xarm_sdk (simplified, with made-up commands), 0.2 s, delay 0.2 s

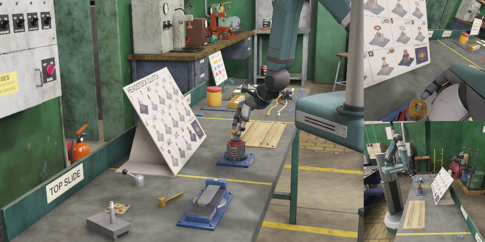R 514 142 105, 9 38 -92, 97 -24 0, 25, tips 14 19 125, 15 75 126, 7 44 73. Base. Camera -849 923 543, 89 -38 -25, -40 -92 -2
arm.set_servo_cartesian([514.4, 141.8, 105.1, -180.0, -22.8, 76.2])
arm.set_gripper_position(224)
arm.move_thumb(14.5, 18.9, 124.5)
arm.move_index(15.4, 74.6, 125.7)
arm.move_middle(6.6, 43.8, 73.3)
base.move(0.0, 0.0, 0.0)

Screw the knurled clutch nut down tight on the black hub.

arm.set_servo_cartesian([508.7, 140.6, 139.2, -180.4, -21.1, 78.4])
arm.set_gripper_position(261)
arm.move_thumb(15.5, 15.9, 124.5)
arm.move_index(15.4, 77.6, 125.7)
arm.move_middle(6.6, 43.9, 73.7)
base.move(0.1, 0.0, 0.0)
